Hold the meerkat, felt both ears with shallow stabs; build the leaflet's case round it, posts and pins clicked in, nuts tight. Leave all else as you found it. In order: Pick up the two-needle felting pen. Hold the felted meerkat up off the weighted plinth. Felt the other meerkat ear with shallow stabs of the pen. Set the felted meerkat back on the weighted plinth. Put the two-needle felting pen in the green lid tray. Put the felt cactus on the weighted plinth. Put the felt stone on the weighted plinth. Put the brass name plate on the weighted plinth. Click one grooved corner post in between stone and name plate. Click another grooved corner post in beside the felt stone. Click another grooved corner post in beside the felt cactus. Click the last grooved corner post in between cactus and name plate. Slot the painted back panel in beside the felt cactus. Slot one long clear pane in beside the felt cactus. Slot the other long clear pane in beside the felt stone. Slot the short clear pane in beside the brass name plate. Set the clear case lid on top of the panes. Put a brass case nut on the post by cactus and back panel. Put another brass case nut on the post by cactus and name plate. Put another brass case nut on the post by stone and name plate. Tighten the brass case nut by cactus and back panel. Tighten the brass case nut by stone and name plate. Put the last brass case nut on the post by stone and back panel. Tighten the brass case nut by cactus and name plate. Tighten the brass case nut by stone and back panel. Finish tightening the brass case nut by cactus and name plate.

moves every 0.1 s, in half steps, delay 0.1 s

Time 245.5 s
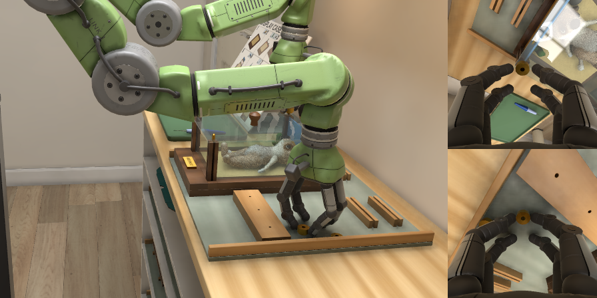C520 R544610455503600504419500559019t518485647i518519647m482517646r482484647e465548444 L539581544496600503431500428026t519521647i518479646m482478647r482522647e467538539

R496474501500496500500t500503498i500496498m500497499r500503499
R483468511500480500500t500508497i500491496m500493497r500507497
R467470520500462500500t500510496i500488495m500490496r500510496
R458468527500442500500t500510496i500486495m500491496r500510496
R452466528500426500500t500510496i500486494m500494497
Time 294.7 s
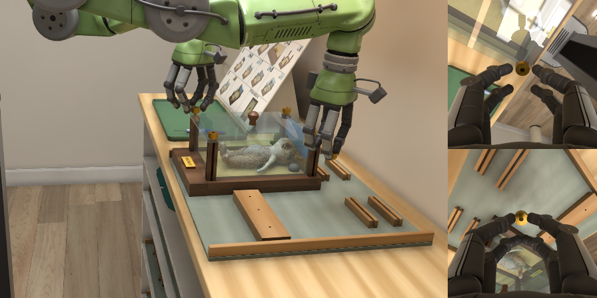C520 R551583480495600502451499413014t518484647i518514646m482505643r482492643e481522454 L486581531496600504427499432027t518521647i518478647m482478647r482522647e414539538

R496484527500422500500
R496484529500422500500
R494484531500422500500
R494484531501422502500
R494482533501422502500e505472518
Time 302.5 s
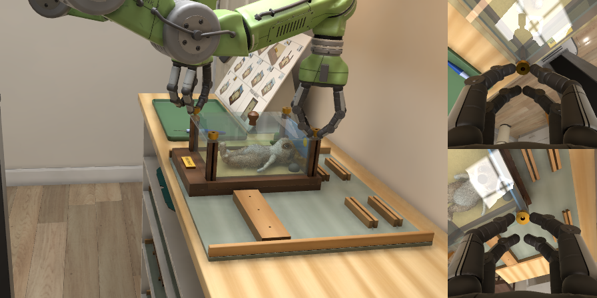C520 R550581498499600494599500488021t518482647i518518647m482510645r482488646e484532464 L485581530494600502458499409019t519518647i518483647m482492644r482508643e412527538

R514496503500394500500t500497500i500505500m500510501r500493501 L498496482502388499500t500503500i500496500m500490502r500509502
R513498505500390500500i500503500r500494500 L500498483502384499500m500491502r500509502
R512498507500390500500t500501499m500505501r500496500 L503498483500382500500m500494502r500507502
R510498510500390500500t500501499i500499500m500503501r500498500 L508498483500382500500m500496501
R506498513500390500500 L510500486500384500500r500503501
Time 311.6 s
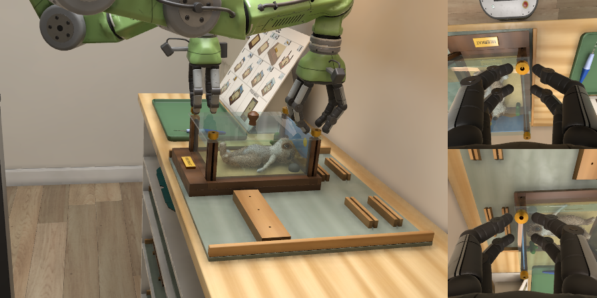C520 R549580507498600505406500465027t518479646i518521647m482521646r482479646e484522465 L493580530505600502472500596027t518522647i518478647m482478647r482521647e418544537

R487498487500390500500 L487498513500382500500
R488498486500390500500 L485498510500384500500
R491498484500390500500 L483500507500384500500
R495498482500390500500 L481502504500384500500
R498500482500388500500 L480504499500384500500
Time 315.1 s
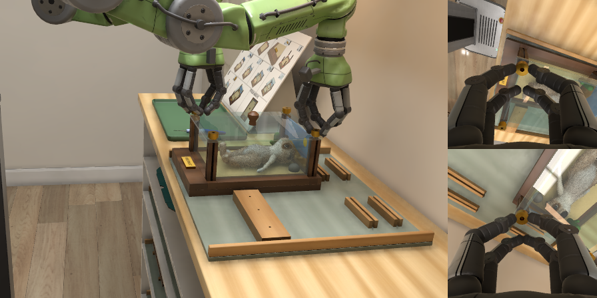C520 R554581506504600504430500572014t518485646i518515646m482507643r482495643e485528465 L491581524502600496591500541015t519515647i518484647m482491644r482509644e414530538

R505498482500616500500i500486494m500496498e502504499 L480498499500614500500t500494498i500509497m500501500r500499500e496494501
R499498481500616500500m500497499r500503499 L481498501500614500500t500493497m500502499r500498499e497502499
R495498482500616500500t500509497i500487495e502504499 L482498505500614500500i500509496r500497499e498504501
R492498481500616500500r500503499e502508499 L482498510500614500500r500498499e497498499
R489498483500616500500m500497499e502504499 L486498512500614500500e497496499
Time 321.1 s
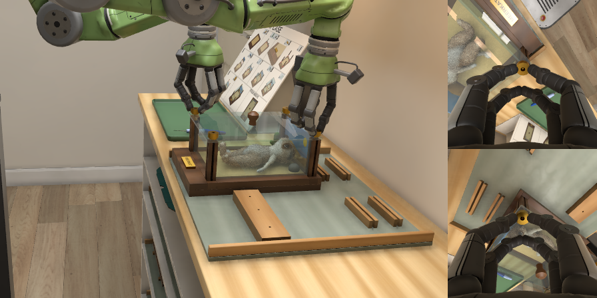C520 R548581506496600503436500423013t519486646i518515646m482505642r482495642e483517464 L491581532503600505414500551012t519515645i518486646m482495642r482504642e416542538

R501498502500534500500i500463478m500474484 L502496496500534500500r500468476
R501498502500536500500t500526485i500464478m500475484r500525483 L502498496499534498500
R501498502500536500500t500526486r500525484 L501498494499536498500t500470483i500543471m500532478r500468477
R501498502500534500500 L501498494500536500500
R501498502500540500500i500464479m500476485r500524485 L501498494501538502500
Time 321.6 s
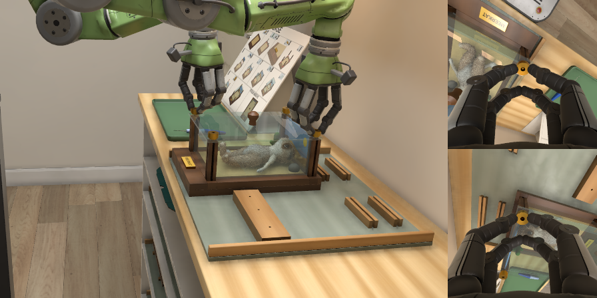C520 R549581506497600505414500448013t518486646i518515646m482505642r482495642e484519465 L493581531505600503435501576013t519515645i518486646m482494642r482504642e416541538

R506498501500564500500 L502498492500564500500
R511498502500590500500t501525486i500465479 L503496486500590500500
R512498499500600500500 L500496486500602500500
R511498498500598500500t500525487i500465480 L497498485500604500500e497480499
R509498496500590500500i500465479 L494498485502602499500t499471484i501542472m500531479r500469478e496478501
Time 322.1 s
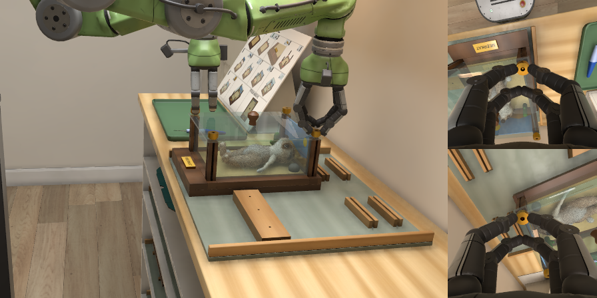C520 R552581507501600505402500519013t519486646i518515646m482505642r482495642e484522465 L494581528505600500504500600012t519514645i518486646m482494642r482504642e416539538

R507498493500582500500 L493496486502600499500
R506496491499576498500 L490496490500594500500
R504496492499570498500 L489498491500586500500
R503498493500564500500 L488496493500578500500
R503498493500558500500 L489496495500572500500
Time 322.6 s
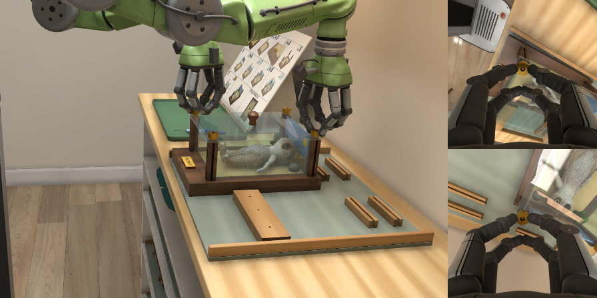C520 R555581505504600503440500580013t518486646i518515646m482505642r482495642e485525465 L492581525504600496580500560013t518514645i518486646m482494642r482504642e414534538

R502498492500552500500 L491498497500564500500i501542472m500530479
R500496493500548500500i499465480m500477486r500523485 L491496497502558499500t500472484i501542472
R500498493500548500500 L490496500502554499500i501542473r500470479
R500498493500544500500 L492498498500548500500i501542473
R499496496500532500500 L493496500500534500500
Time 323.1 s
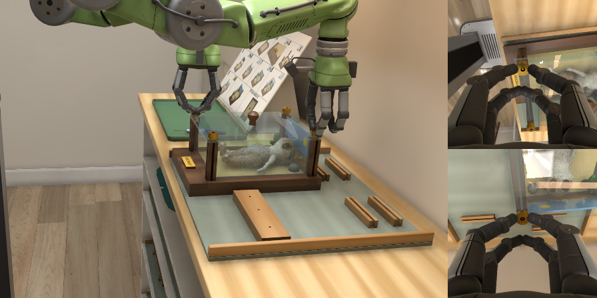C520 R555581503505600501484500599013t518486646i518515646m482505642r482495642e485527465 L489581524501600495600500507013t518514645i518486646m482494642r482504642e413531538

R498498497500522500500t501525487i499466481 L496496501502522499500i501542472
R498498497500516500500i499465480 L497498499502516499500
R498498497500514500500i499465480 L496496501500516500500
R497498499500500500500i499466481 L497500499500500500500
Ri499466481
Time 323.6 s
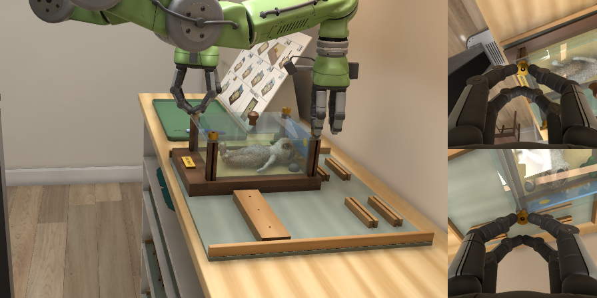C520 R556581502505600500502500600013t518486646i518515646m482505642r482495642e485527465 L488581524499600494599500488013t519515646i518486646m482494642r482504642e413530538

Ri499465480
Ri499465480
Ri499465480
Ri499465480
R497494499500510500500i499466480 L497494499500510500500
R498492497500522500500i499466480 L496492501500522500500
R497494495500534500500i499466480r500523486 L494492502500534500500
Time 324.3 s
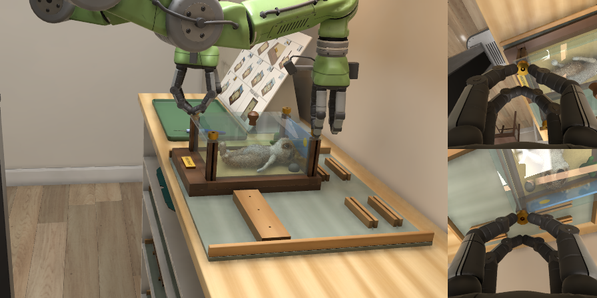C520 R556581502505600500504500600013t518486646i518515646m482505642r482495642e485527465 L488581524499600495599500486013t519515646i518486646m482494642r482504642e413530538

R497498499500498500500i498466480 L497498499500498500500
Ri498466481
Ri498466481
Ri498466481
Ri498466481
Ri498466481
Ri498466481 L496496501502510499500
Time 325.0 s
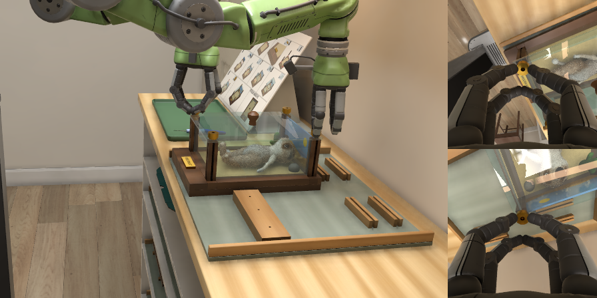C520 R556581502505600499506500600013t519486646i518515646m482505642r482495642e485527465 L488581524499600495599500484013t518515646i518486646m482494642r482504642e413530538

Rt500524487i498466481 L493494500502524499500i501542472r500469478
Ri498466481 L493494500500534500500
Ri498466481 L492498503500542500500t500472485i501542472m500531479
Ri498466481 L492504503500546500500t500478487i500537475m500529480r500471479
Rt500525487i498466481 L492504503500546500500t500478488i500536477m500528482r500472481e498498501
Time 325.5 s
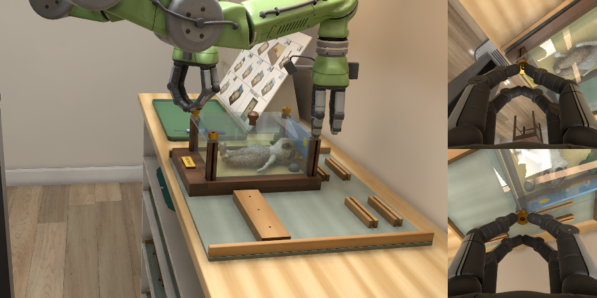C520 R555581502505600499506500600013t519486646i518515646m482505642r482495642e485527465 L487580524498600495592500461004t518510644i518489645m482494642r482504642e413528538

Ri498466481 L493504505500546500500t500479489i500535478r500472482e500502500
Ri498466481 L493504505500546500500t500480489m500527483r500473482
Ri498466481 L501500497500484500500
Ri498466481 L502500496
R499498498i498466481 Li500534478
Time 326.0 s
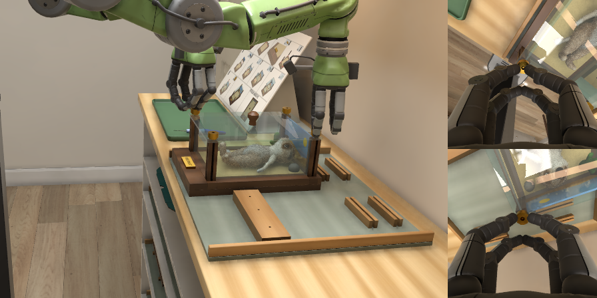C520 R555581502505600499506500600013t519486646i518515646m482505642r482495642e485528465 L486580525497600496580500440004t518510644i518489645m482494643r482504643e412528538

Ri498466481
R497498499i499466481
R497496499500506500500i499466481 Lt500481490i500532480m500524485r500475484
R498494497500516500500i499466481 Lt500492496i500518490m500511494r500489494
R497494495500526500500i499466481r500522486 Lt500506501i500498499m500493502r500509502
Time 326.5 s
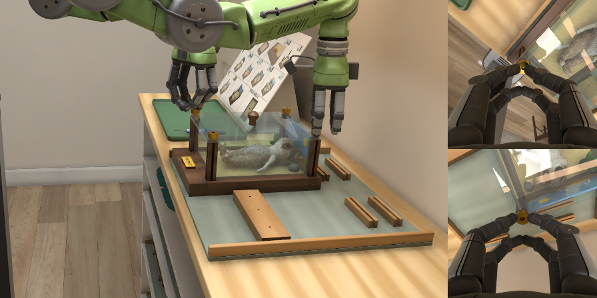C520 R555581502505600499510500600013t519486646i518515646m482505642r482495642e485528465 L486580525497600496583500444004t518510644i518489645m482494643r482504643e412528538

R497496495500536500500t500524487i499466481 Lt500512503i500489501m500485504r500517504
R497496495500536500500i498466481m500478487 Lt500513503i500487501
R497494495500526500500i498466481 Lt500512503i500490502m500490502
R498496497500516500500t501525487i498466481m500477486r500523486 Lt500503501i500496501
R498498501500492500500i498466481 Lt500499500
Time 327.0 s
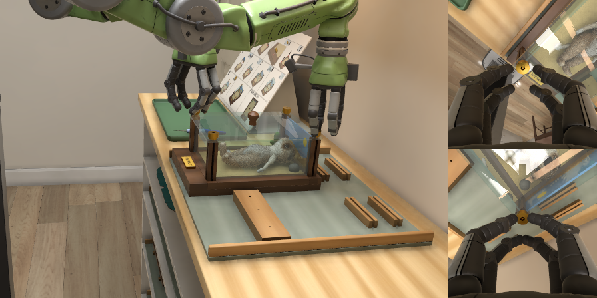C520 R555581501505600498535500594013t518486646i518515646m482505642r482495642e485528465 L486580525497600496583500444030t518524647i518478646m482480646r482520647e412528538

R498498501i498466481 Li500501500
Ri498466481 Li500501500
Ri498466481
Ri498466481
R497496499500504500500i498466481
R496496498500508500500i498466481m500478486r500522486 L499502498
R496494498500512500500i498466481 L499504498
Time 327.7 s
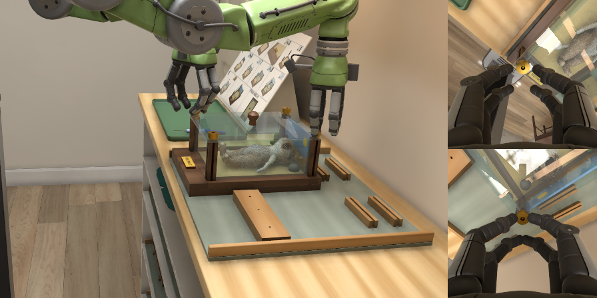C520 R555581501505600498532501595013t518486646i518515646m482505642r482495642e485528465 L486580525497600496583500444027t518522647i518479647m482479646r482521647e412528538

R496494498500518500500i498467481
R497498499500496500500t501524487i498467481 L497498499
Ri498466481
Ri498466481
Ri498466481
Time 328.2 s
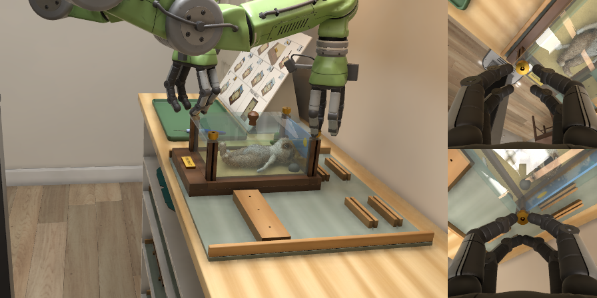C520 R555581501505600498533501594013t518486646i518515646m482505642r482495642e485529465 L486580524497600496583500444027t518522647i518479647m482479646r482521647e412528538

Ri498466481
Rt500525487i498466481m500477486r500523486 Lt500495500i500504500m500503500r500496500
Ri498466481 L497498499500502500500t500494500i500509500m500509500r500495500
Ri498466481 L497500499500504500500t500494500i500505500m500504500r500495500
Ri497466481 L497500499500508500500t500494500i500505500m500505500r500495500
Rt501524487i497466481r500522486 L497500499500510500500t500498499i500503499m500503499r500496499
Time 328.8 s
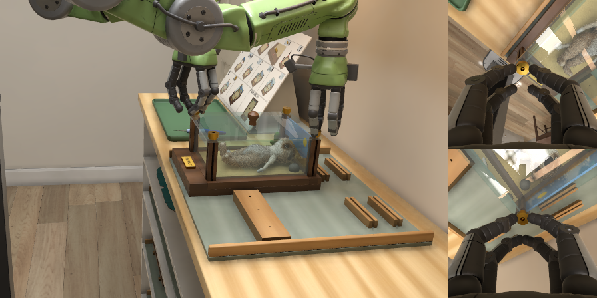C520 R555581501505600498533501594013t518486646i518515646m482505642r482495642e485529465 L486581525497600496582500442017t518516647i518484647m482484646r482516647e412528538

Ri497466481m500478486 L496500501500514500500t500484493i500524489m500522490r500478490
Ri497466481 L494500502500518500500t500473484i500540475m500536477r500464477
Ri497466481 L494500502500524500500t500470483i500542473m500534477r500466477
Ri497466481m500477486r500523486 L494502502500528500500t500474485i500536478m500528482r500473482
Ri497466481 L499500498500492500500t500477487i500536477m500528482r500472482
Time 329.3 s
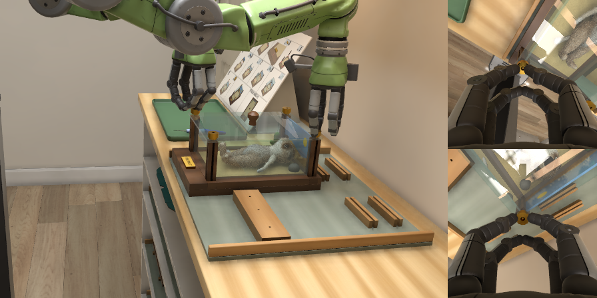C520 R555581501505600498533501594013t518486646i518515646m482505642r482495642e485529465 L486580525497600497571500429005t518509644i518488645m482495642r482505642e412527538

Ri497466481
Ri497466481 Lr500472481
R497498499i497466481
Ri497466481
R497498499500502500500i497466481 Lt501479488i500533479m500525484r500475484
R498496497500510500500i497466481 Lt501480490i500531482m500523486r500476486
R497494495500518500500i497466481 Lt501481490i500530482m500522487r500477486
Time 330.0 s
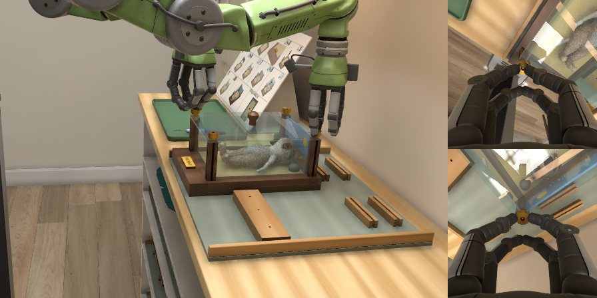C520 R555581501505600498535501594013t518486646i518515646m482505642r482495642e485529465 L486580525497600497575500434004t518509644i518489645m482496642r482505642e412527538

R497494495500526500500i497467481 Lt501482490i500530483r500478487
R495494496500530500500i497466481 Lt501483491i500528484m500520488r500480488
R495494496500532500500i497466481 Lt501484491i500527485m500519489r500481489
R495496496500534500500i497466481 Lt501485492i500526486m500518490r500481490
R497496495500534500500t501525487i497466481 Lr500482490
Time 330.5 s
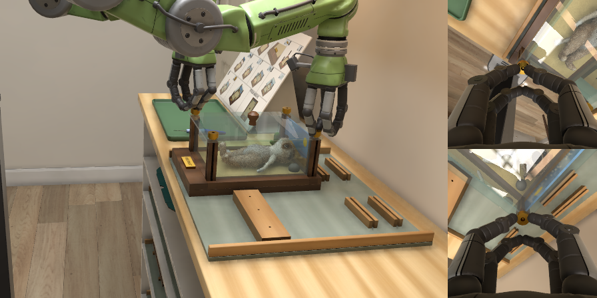C520 R554581500504600497557501582012t519487646i518515646m482505642r482495642e485529465 L486580525497600497575500434004t518510645i518489645m482495642r482505643e412527538

R499504488500530500500t499519490i500470483m500478487r500522487 L499500498
R500504490500522500500 Lt500484492i500524487m500518491
R500504490499514498500
R500504490499510498500i500472483m500479487r500521487
R500504490497510499500t500518491i500472484m500480488r500520488 Lm500517490r500483490
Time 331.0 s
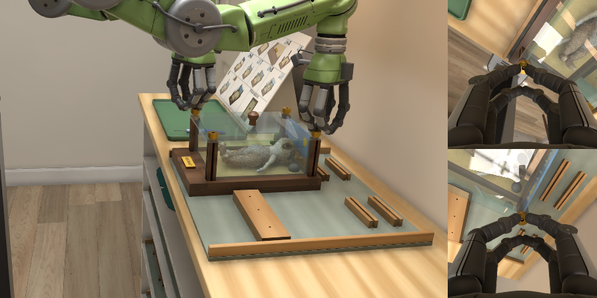C520 R553580500503600497574500567005t519491644i518512645m482505642r482495643e485530465 L486580525497600496575500434004t518510645i518490645m482495643r482506643e412527538

R500504490497512499500t500517491
R499506491498514501500i500473485m500481489 Lt500485493i500523488m500517491r500483491
R498506489500520500500t500516492i500474486r500519489
R496506491499528498500
R496506491497532499500i500475487m500482490r500518490 Lt500486493i500522488m500515491r500484491
